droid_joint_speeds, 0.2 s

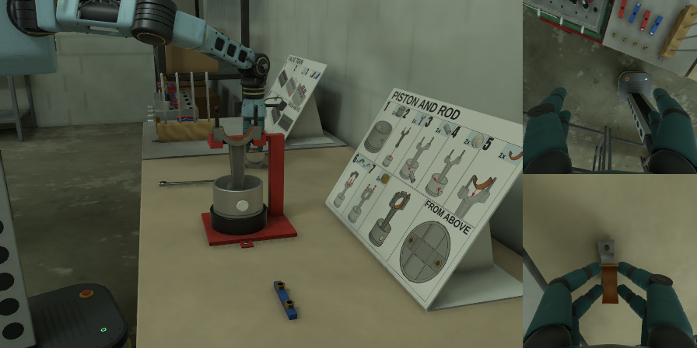R joints 88 46 -114 62 101 -67 138, 559 -380 70, 0 0 -100, -57 -82 1, 18, tips 19 -18 131, 19 17 131, -19 18 131, -19 -17 131. L joints 146 72 -114 107 -65 114 -53, 377 345 422, 0 0 -100, 0 -100 0, 112, tips 19 66 131, 19 -66 131, -19 -66 131, -19 66 131. Torso joints 739. Base. Camera -94 -1455 416, 50 80 -33, 85 -53 0

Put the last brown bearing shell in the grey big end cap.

[-0.01, 0.00, -0.01, 0.03, -0.04, 0.05, 0.05, 0.97, 0.000, 0.000, 0.000, 0.000, 0.000, 0.000, 0.000, 0.000, 0.000, 0.000, 0.000, 0.000, 0.00, 0.00, 0.00, 0.00, 0.00, 0.00, 0.00, 0.00, 0.000, 0.000, 0.000, 0.000, 0.000, 0.000, 0.000, 0.000, 0.000, 0.000, 0.000, 0.000, 0.000, 0.000, 0.000, 0.00]
